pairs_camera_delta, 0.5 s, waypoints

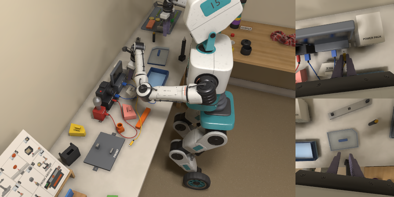R 130 -461 1733, 0 69 72, 49 -63 60, 32. L -117 -138 1621, -25 61 75, 33 -68 66, 10. Base. Camera 1928, 0 -69 -72

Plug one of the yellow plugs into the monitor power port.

R: position x=+1 y=-1 z=+0 rotation rx=-0.2 ry=-0.7 rz=-0.6 | L: position x=-4 y=+12 z=+13 rotation rx=+0.4 ry=+0.1 rz=-0.1 grip=-10 | base forward=+0 left=+0 turn_left=+0.0
